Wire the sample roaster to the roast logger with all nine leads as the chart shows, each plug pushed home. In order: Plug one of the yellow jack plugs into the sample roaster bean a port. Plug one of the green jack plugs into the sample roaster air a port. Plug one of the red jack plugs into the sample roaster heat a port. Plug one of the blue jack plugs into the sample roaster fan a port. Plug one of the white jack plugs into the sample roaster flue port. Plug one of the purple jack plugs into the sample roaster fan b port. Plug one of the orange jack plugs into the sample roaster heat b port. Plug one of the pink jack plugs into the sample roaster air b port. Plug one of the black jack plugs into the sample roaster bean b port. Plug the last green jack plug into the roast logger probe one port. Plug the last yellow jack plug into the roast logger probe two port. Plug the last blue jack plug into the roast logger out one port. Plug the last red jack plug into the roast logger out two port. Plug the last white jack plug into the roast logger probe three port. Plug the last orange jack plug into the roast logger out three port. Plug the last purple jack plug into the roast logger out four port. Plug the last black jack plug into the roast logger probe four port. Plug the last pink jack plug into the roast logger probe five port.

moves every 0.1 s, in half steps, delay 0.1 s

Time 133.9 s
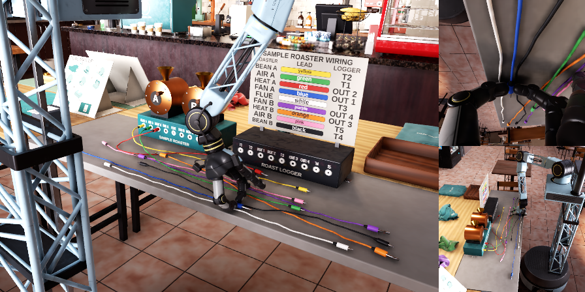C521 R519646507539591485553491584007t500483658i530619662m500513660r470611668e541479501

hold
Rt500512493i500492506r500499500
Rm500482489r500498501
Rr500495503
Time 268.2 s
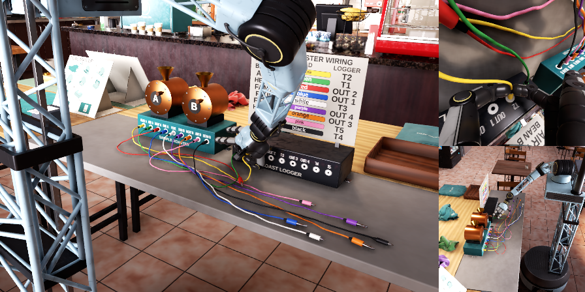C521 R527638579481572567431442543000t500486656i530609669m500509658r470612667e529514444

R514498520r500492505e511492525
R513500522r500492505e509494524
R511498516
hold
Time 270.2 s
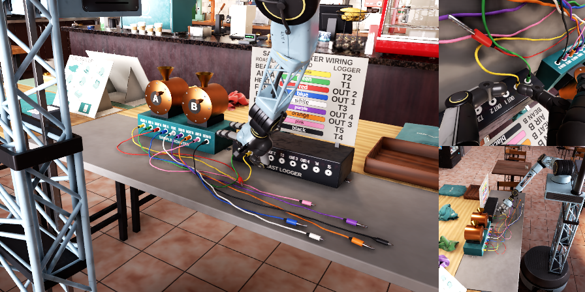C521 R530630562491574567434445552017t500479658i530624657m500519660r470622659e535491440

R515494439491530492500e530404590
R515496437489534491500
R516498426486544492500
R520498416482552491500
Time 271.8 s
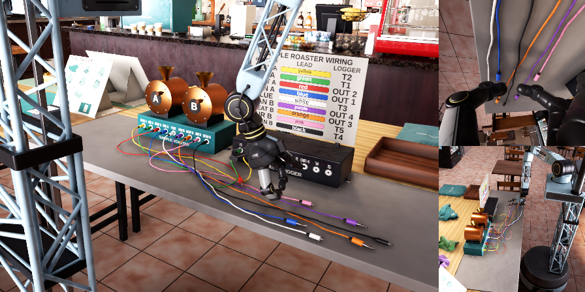C521 R549630495542590492542488590017t500479658i530624657m500519660r470622659e543456479

R505504480496508502500
hold
hold
hold
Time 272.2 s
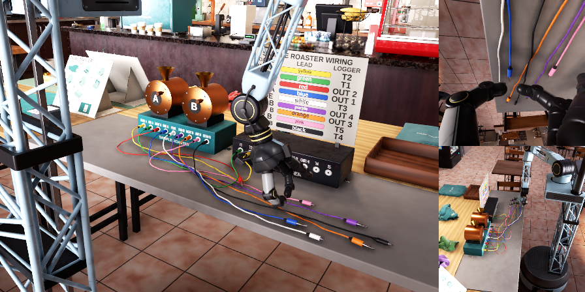C521 R550631488540591487549491587017t500479658i530624657m500519660r470622659e543455479

hold
R505522499
R510546494e503544490
R516566493
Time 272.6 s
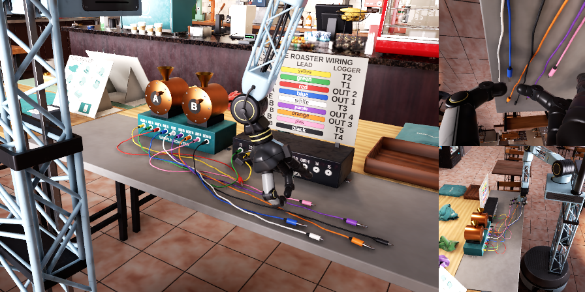C521 R551632488540591486549492587017t500479658i530624657m500519660r470622659e543456480

R517566491
R513554494
R508536495
R504516498e500516488
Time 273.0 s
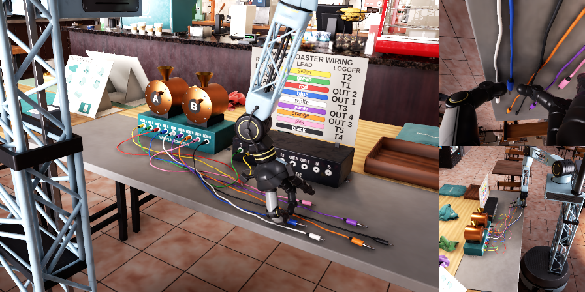C521 R554645487539591486549492587017t500479658i530624657m500519660r470622659e544468479

Re500506488
hold
hold
Rt500503500m500496500r500503497
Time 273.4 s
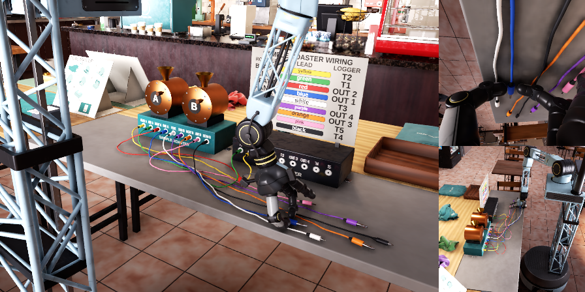C521 R554647486539591486549492587017t500479658i530624657m500519660r470622659e544470478

Rt500505500m500495500
Rm500495500
Rt500504500m500495500r500503497
Rt500501500m500495500
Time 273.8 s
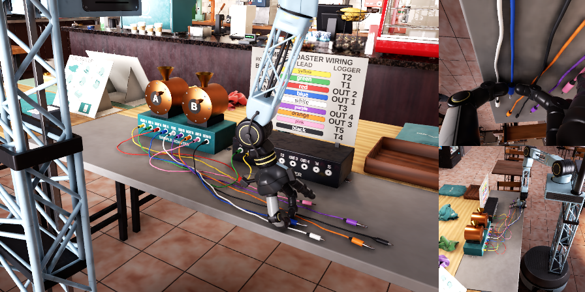C521 R554647486539591486549492587010t500482658i530624657m500515660r470622660e544470478

Rt500501499i500500501m500496498r500503497
Rt500503498i500498502m500494497r500501499
Ri500495504r500500499
Rt500504498i500493506m500494497r500499500
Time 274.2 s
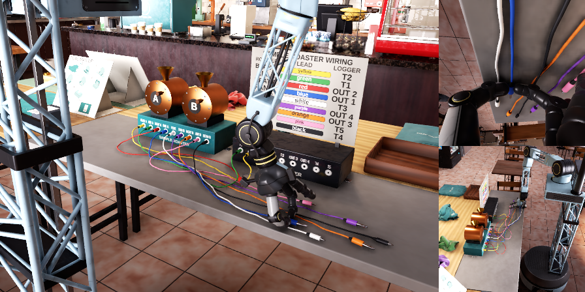C521 R554646487539591486549492587007t500483658i530625657m500513660r470620661e544470478

Ri500494505m500493496r500499500
Rt500505498i500494505m500492496r500501499
Rt500505497i500492506r500502498
Rt500506497m500491495r500503498
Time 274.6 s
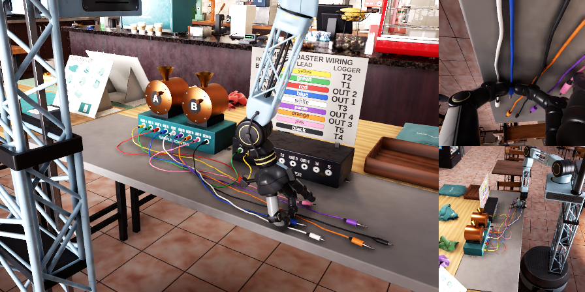C521 R554646487540591487549491587007t500483658i530620661m500513660r470614666e544470478

hold
R501502498499500502500t500507496i500492506m500489494r500502498
hold
Rt500508496m500487493r500499501
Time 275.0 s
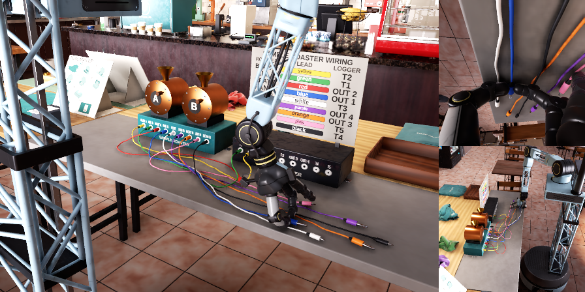C521 R554646487539591487549491587007t500483658i530619662m500513661r470615665e544470477

hold
Rt500509495i500492506m500486492r500502498
R498500499m500485492r500501499
R498488499t500510495m500484491
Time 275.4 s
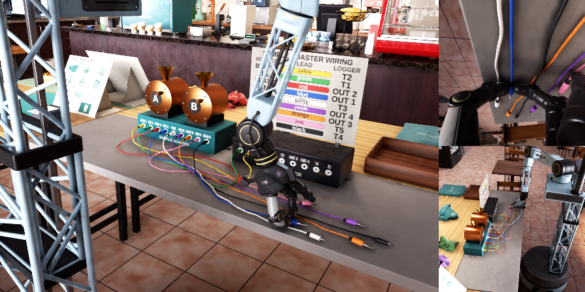C521 R554646487539591488549490587007t500483658i530618663m500513661r470612668e544470476

R500470500t500510494
R503446499t500511494i500492505m500483490
R499430506498498499500i500493504m500482489r500503498e498434508
R487434534504486498500t500508495i500492505m500487492r500501499e497440501
